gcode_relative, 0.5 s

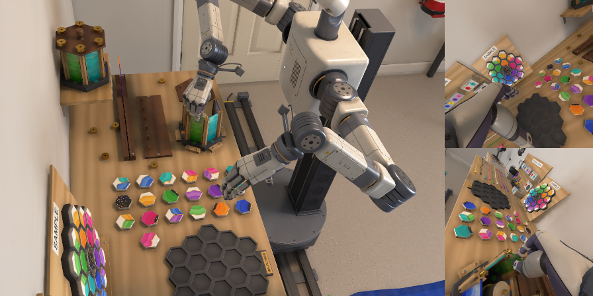R 467 79 136, 9 12 -99, 55 82 15, 0, tips 15 40 124, 16 54 125, 7 45 63, -10 43 56, -22 42 50. L 429 499 307, 0 0 -100, -100 0 0, 96, tips 15 12 123, 21 -106 124, 4 -106 125, -13 -107 122, -28 -104 102. Base. Camera 732 1134 1197, -22 -64 -74, -97 21 11

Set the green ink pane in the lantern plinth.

T1 G91 G1 X-0.4 Y0.0 Z-2.7 A0.0 B0.0 C0.0 S2.8
T1 M100 (thumb) -1.2 -16.0 2.9
T1 M100 (index) -2.8 14.9 2.9
T1 M100 (middle) 0.0 -1.0 1.5
T1 M100 (ring) 0.3 -0.3 1.8
T1 M100 (little) -0.5 -0.1 1.4
